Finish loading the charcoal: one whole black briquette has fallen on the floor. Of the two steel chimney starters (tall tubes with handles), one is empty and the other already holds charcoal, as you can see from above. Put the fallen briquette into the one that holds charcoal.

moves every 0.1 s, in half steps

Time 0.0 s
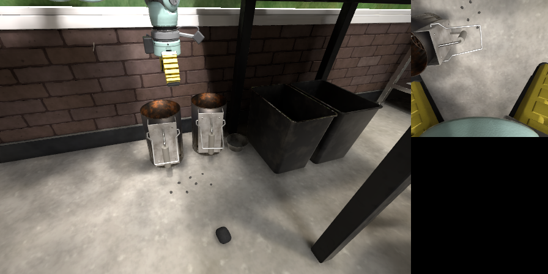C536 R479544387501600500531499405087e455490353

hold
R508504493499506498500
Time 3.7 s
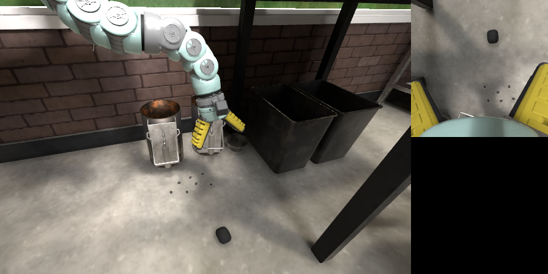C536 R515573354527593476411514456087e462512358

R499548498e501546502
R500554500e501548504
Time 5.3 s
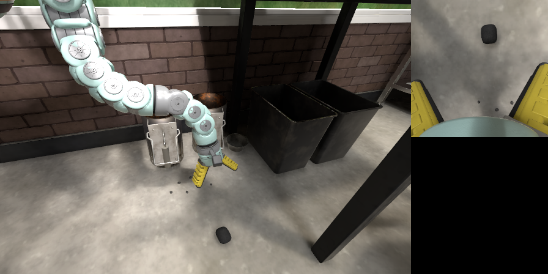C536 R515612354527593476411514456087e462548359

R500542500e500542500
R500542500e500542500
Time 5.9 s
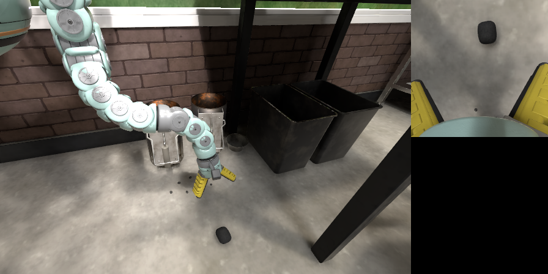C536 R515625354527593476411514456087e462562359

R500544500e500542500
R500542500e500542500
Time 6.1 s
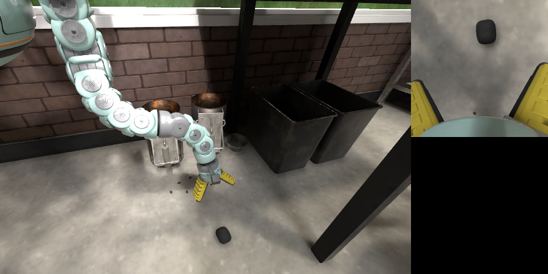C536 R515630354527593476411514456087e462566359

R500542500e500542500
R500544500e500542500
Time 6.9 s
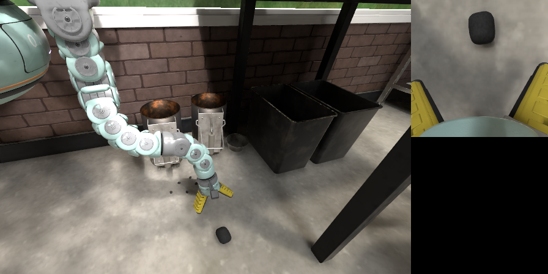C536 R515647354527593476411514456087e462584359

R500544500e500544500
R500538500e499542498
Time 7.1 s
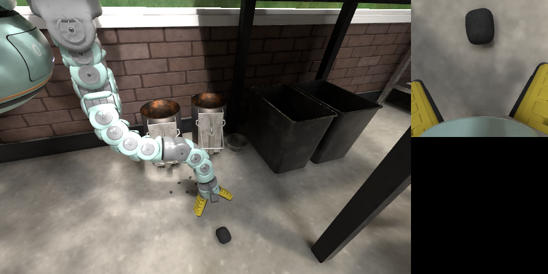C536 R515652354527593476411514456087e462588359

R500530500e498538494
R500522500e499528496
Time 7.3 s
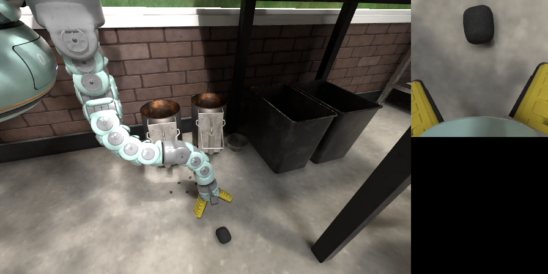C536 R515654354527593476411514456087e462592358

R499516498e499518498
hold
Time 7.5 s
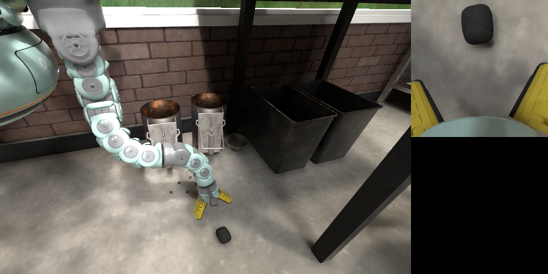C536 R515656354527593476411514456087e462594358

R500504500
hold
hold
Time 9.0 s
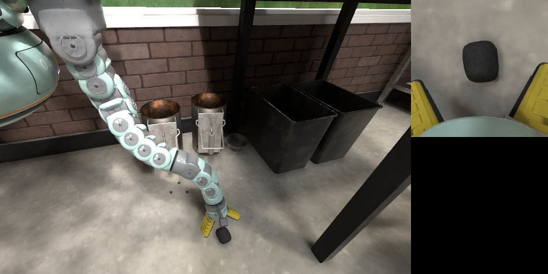C536 R522663342525594476411513456087e471595360

R507536489500500500500
R504538493499500498460e538498516
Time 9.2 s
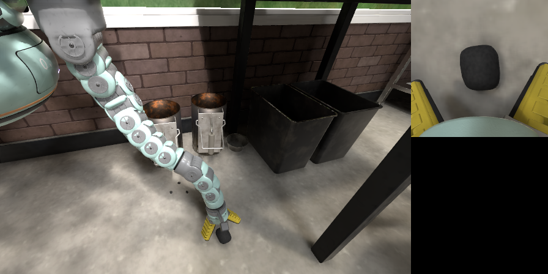C536 R523668341525594477411512456087e475595362

R500538487500504500460e542492508
R500532494500502500460e547488503
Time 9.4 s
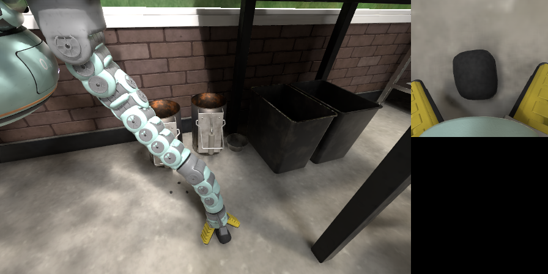C536 R522672339524594476410512458087e480595363

R509514502500496500500e535486498
R508502506500496500500e514492498
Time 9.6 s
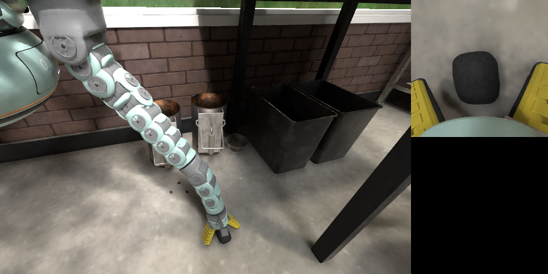C536 R523673340525594477411512456081e484593363

R503498503500498500460e504498499
R496500501500500500460
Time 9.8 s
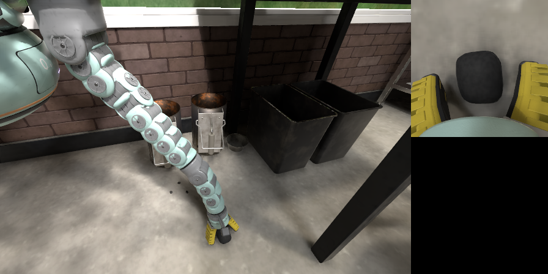C536 R523672340525594476411512456067e484593363

R498502501500500500460
R500500500500500500460
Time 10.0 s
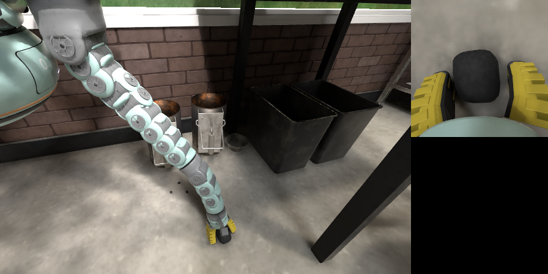C536 R522673340524594476411512456054e484593363

R504500499501500498460
R509500503501500498460
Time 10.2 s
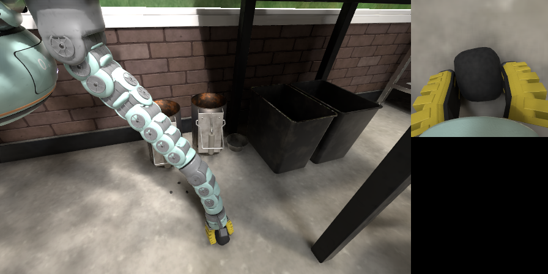C536 R522673339523594476411511456045e485592363

R514500504501500496460
R511500503501500496490
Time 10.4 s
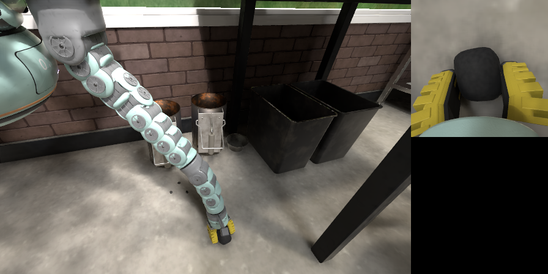C536 R524672340525594476411512456043e485592363

R502500501499500498490
R496502501500500500490
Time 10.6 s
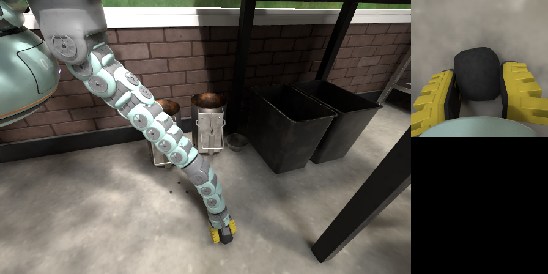C536 R524672340525594476411513456043e485592363

R493502498500500500490
R498500499500500500490
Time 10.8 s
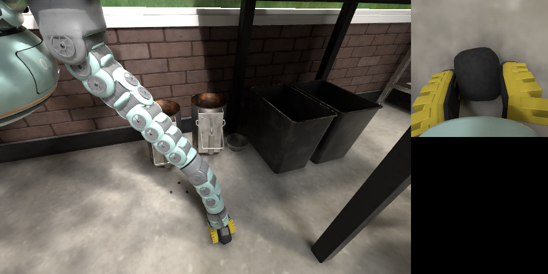C536 R523672340525594476411513456043e485592363

R500500500
hold
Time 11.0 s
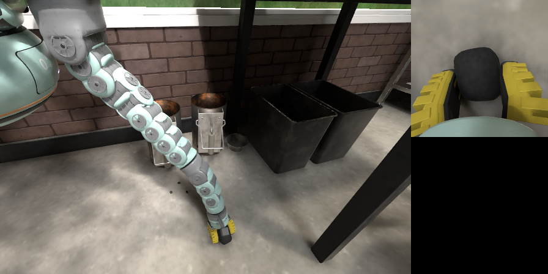C536 R523672340525594476411513456043e485592363

R498502501
R487504504501500502500
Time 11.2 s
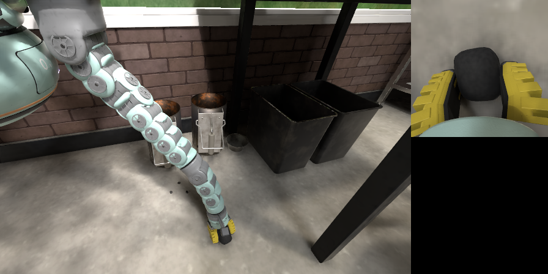C536 R523672340525594476411513456043e485592363

R478502504e477508513
R471500507e460514512
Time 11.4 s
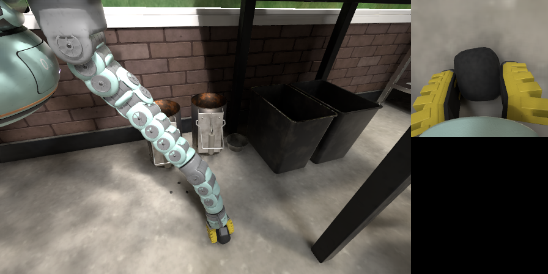C536 R522672341524594477411512456043e483593364

R466500510498500499500e445520506
R462500512e438520494
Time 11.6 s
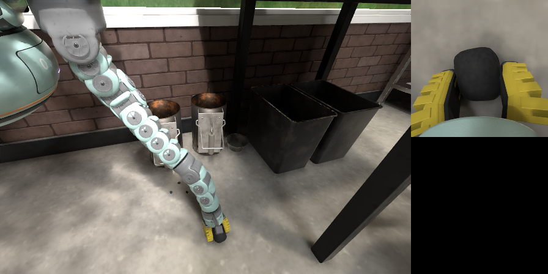C536 R518672342525594476411512456043e477595365

R466498512
R474498512502498499500
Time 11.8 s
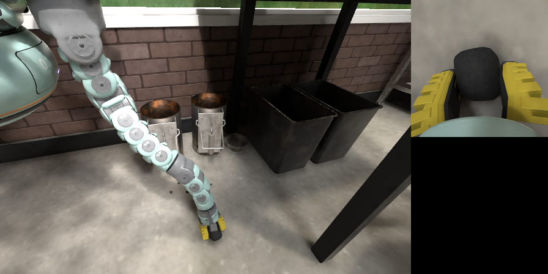C536 R514672343525594476411512456043e471597362

R480498510502498499524
R490500507
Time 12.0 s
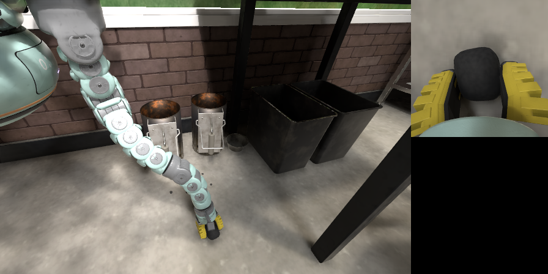C536 R513672344525594476411513456043e467598360

hold
hold
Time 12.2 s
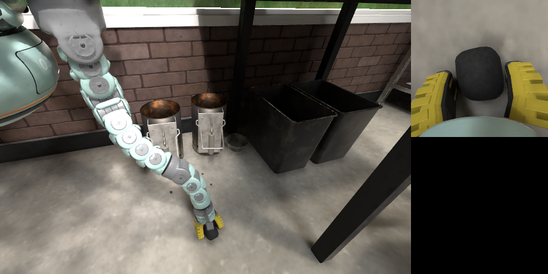C536 R512672344525594476411512456057e466598360

hold
hold
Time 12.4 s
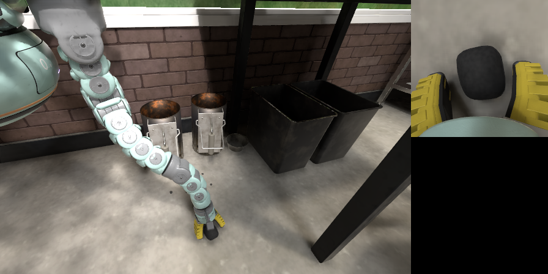C536 R512672345525594476411513456064e466598360

R501500498501500502500
R503502495505498511500
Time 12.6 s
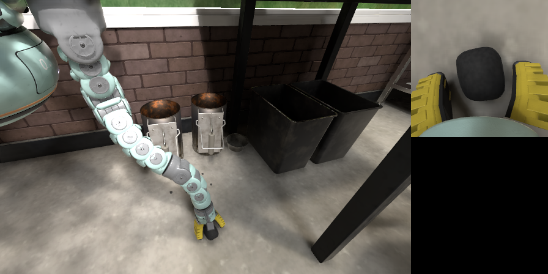C536 R512672344524594477411512456064e466598360

R505504494512498519460
R505506494513498521460
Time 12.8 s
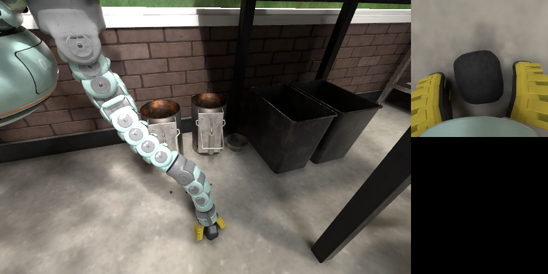C536 R512673343517597482411507455064e471597361

R508504498511496517460
R504502501508496512500
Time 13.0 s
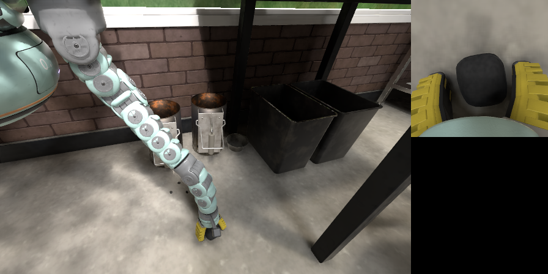C536 R513674343512598486411504454060e479594363

hold
R496500499499500502460
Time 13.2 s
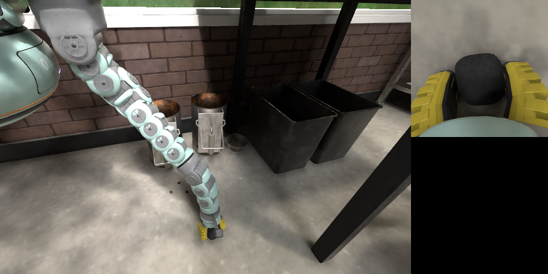C536 R514673343511598486411503454047e482592363

R494502500498500501460
R496502501500500500490
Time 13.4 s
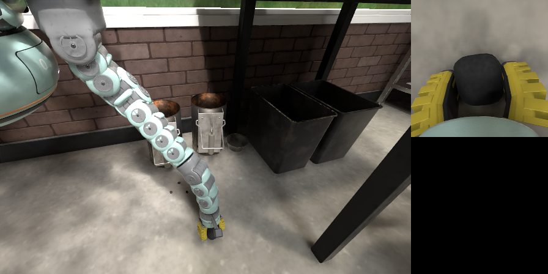C536 R513673343511598486411503454046e482592363

R498502501500500500490
R498502501500500500490
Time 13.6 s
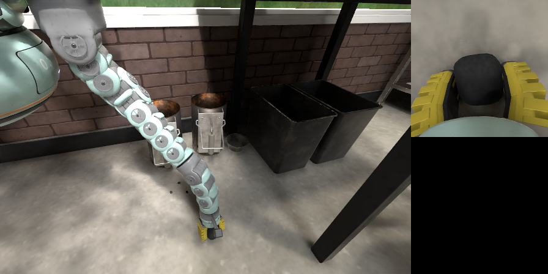C536 R513673343511598486411503454046e482592363

hold
hold
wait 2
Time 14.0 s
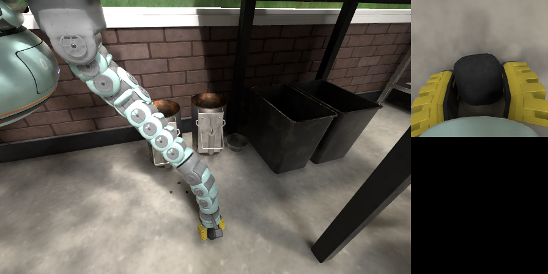C536 R513673343511598486411503454046e482592363

Re490508495
hold
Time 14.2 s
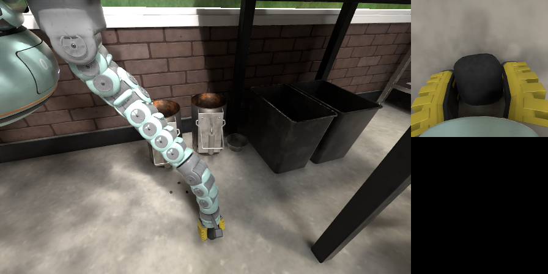C536 R513673343511598486411503454046e481593363

Re486512494
hold
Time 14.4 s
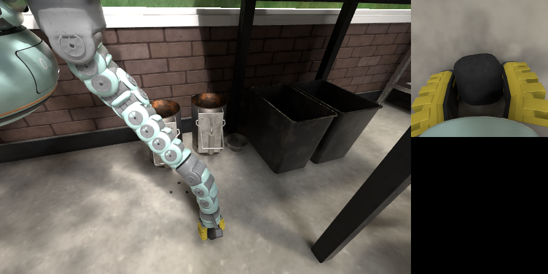C536 R513673343511598486411503454046e480593362

R496492501
R498472501500502500500
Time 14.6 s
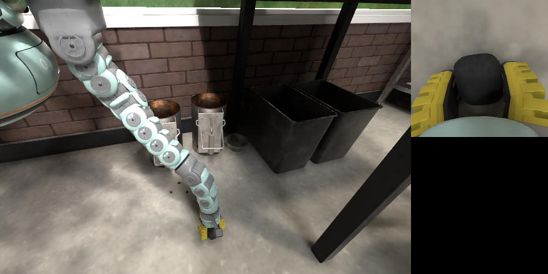C536 R513673343511598486411503454046e478594362

R506448505
R514428511503502497500e473472466
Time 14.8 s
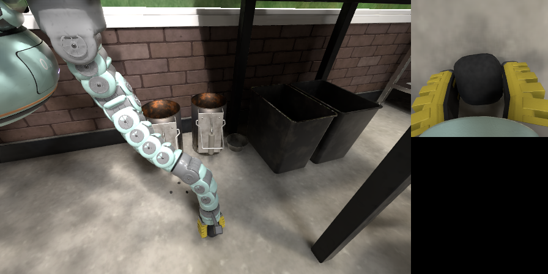C536 R514668343511598485411503454046e473594359

R523416522505504496500e488456468
R538406535505506496500e503452476
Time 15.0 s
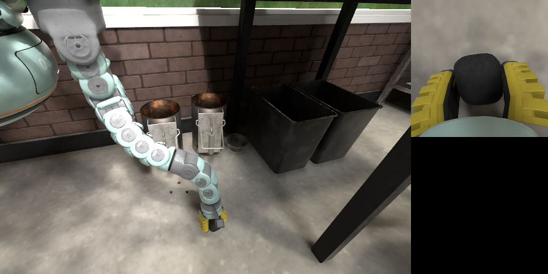C536 R515659345512598486411505455046e471590355

R543406546507508494500e511458488
R545408553508508493500
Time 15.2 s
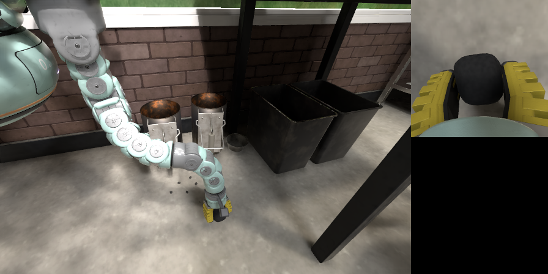C536 R519649350515598488410508457046e472586353

R546414557508510491500
R546418563510510491500
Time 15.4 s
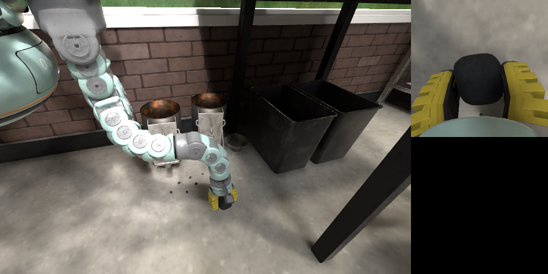C536 R524640355517598490409512461046e474582354

R545422568510510491500
R545424574512510490500
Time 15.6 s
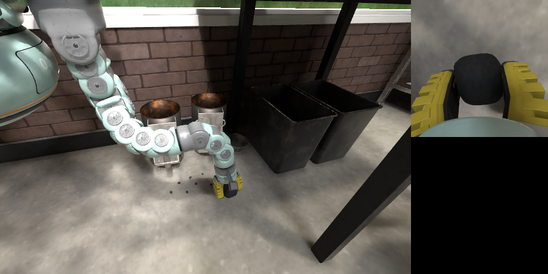C536 R528632362521598493408517464046e477579356

R541428582514510490500e534466531
R537432587514510492500
